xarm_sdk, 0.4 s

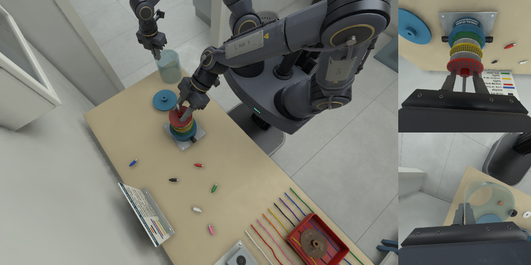R 379 -404 107, 0 0 -100, -48 88 0, 4. L 481 -76 152, 64 -6 -77, 10 99 0, 40. Base. Camera 619 238 746, -22 -33 -92, -79 62 -3
right.set_servo_cartesian([379.5, -403.8, 106.6, 179.9, -0.1, -151.4])
right.set_gripper_position(29)
left.set_servo_cartesian([481.0, -75.8, 152.5, 179.9, 40.0, 174.1])
left.set_gripper_position(307)
base.move(0.0, 0.0, 0.0)

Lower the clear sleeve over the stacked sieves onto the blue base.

right.set_servo_cartesian([380.3, -402.6, 140.4, 179.8, -0.1, -151.3])
right.set_gripper_position(1)
left.set_servo_cartesian([461.2, -72.7, 176.2, 180.0, 40.0, 174.2])
